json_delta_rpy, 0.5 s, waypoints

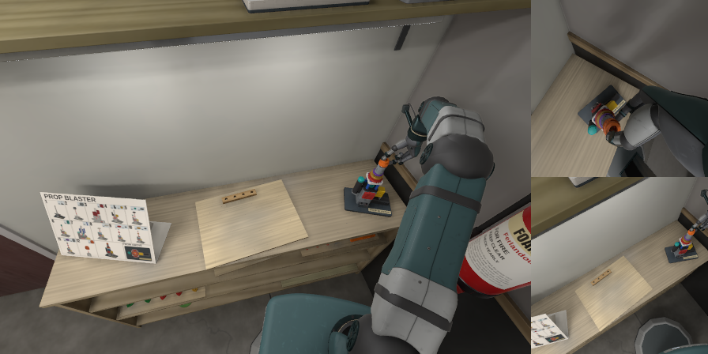R 684 -156 289, -7 60 -80, 10 -79 -60, 13, tips 14 28 124, 15 67 126, 7 44 70. Base. Head 11 51. Camera 14 186 927, 61 12 -78, 19 -98 0

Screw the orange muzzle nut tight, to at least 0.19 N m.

{"arm": {"position": {"x": -8.8, "y": 5.7, "z": -2.2}, "rotation": {"roll": -0.3, "pitch": 0.1, "yaw": -57.2}, "grip": 0.00, "thumb": {"thumb_x": 3.0, "thumb_y": 6.0, "thumb_z": -1.1}, "index": {"index_x": 0.8, "index_y": -7.0, "index_z": -1.5}, "middle": {"middle_x": -0.1, "middle_y": 0.1, "middle_z": 0.0}}}
